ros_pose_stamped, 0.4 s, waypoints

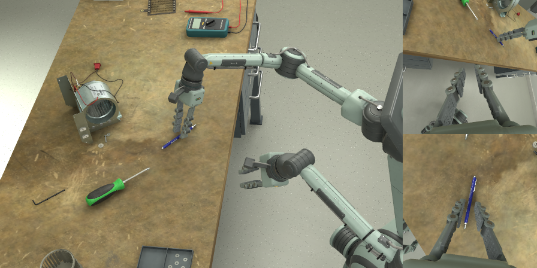R 498 -627 929, 38 3 -93, 8 -100 0, 24. L 502 -290 1017, 18 -66 -73, -47 -71 52, 24. Camera 1144 636 2452, -33 -59 -74, -81 58 -10
right_pose: {position: {x: 0.4977, y: -0.6269, z: 0.9287}, orientation: {x: -0.981, y: -0.038, z: -0.192, w: 0.007}}
right_gripper: {position: 0.0244}
left_pose: {position: {x: 0.5018, y: -0.2898, z: 1.0166}, orientation: {x: 0.908, y: -0.198, z: 0.171, w: 0.326}}
left_gripper: {position: 0.0240}

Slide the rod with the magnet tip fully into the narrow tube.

right_pose: {position: {x: 0.4777, y: -0.6280, z: 0.9798}, orientation: {x: -0.980, y: -0.038, z: -0.194, w: 0.007}}
left_pose: {position: {x: 0.5014, y: -0.2897, z: 1.0170}, orientation: {x: 0.908, y: -0.198, z: 0.171, w: 0.326}}
